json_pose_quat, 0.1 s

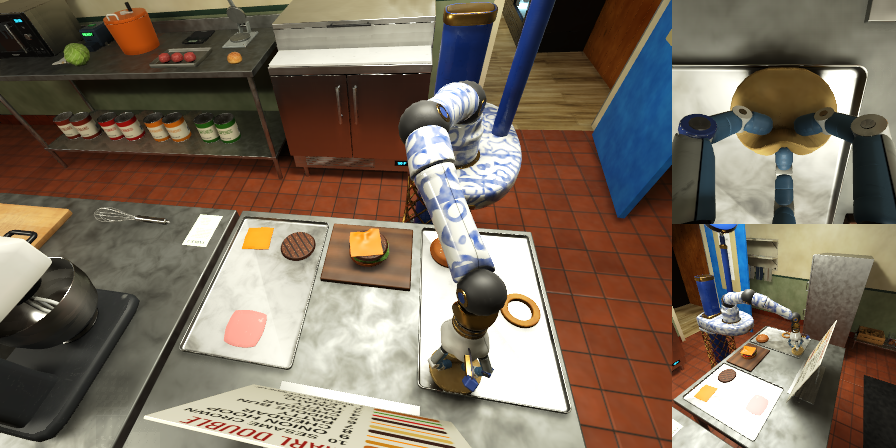R 673 -1 24, 13 1 -99, -49 -87 -7, 24, tips 0 -21 133, 17 10 133, -17 10 133. Base. Camera 924 -136 755, -62 -20 -75, -19 98 -10
{"arm": {"position": [0.673, -0.001, 0.024], "rotation": [0.021, -0.965, 0.255, -0.060], "gripper": 0.024, "thumb": [0.000, -0.021, 0.133], "index": [0.017, 0.010, 0.133], "middle": [-0.017, 0.010, 0.133]}, "base": [0.000, 0.000, 0.000]}

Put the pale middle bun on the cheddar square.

{"arm": {"position": [0.673, 0.000, 0.027], "rotation": [0.024, -0.964, 0.254, -0.072], "gripper": 0.015, "thumb": [0.000, -0.017, 0.133], "index": [0.012, 0.007, 0.133], "middle": [-0.012, 0.007, 0.133]}}
